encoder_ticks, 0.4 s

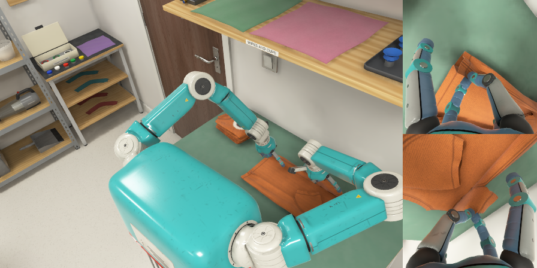R joints 93 54 -95 110 72 -68 89, 501 -193 893, 35 -6 -93, 93 -12 36, 0, tips 0 1 121, 75 0 122, 0 9 124, -75 0 122. L joints 119 17 -134 89 -80 28 74, 530 50 848, 36 -6 -93, 89 -26 37, 0, tips 0 4 123, 75 0 122, 0 -5 122, -75 0 122. Torso joints 406. Base. Camera -263 -492 1895, 46 57 -68, 68 -72 -14
3108,2663,966,3303,2862,1274,3057,0,0,1,121,75,0,122,0,9,124,-75,0,122,3403,2246,527,3064,1138,2362,2892,0,0,4,123,75,0,122,0,-5,122,-75,0,122,406,0,0,2048

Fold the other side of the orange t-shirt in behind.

3099,2665,948,3395,2764,1248,3170,0,0,27,97,75,0,122,0,-33,80,-75,0,122,3426,2233,502,3126,959,2331,3080,0,0,-27,95,75,0,122,0,34,81,-75,0,122,406,0,0,2048
